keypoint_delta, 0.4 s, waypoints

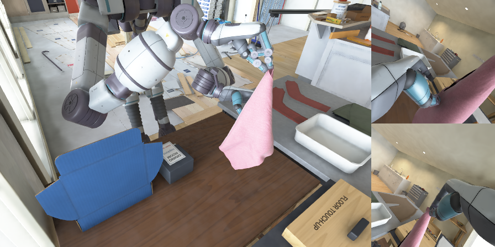R 233 253 603, 61 75 -25, 69 -66 -29, 0, tips 20 52 153, 25 66 155, 9 56 79. L 271 483 661, 34 38 -86, -93 0 -37, 30, tips 21 -23 153, 22 -93 155, 9 -54 93. Base. Camera 736, 2 61 79, 100 -3 0

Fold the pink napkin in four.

R500500500t502510497i502489496m500500500 L496501496495500498504500502t500500500i500501500m500500500 B500500500
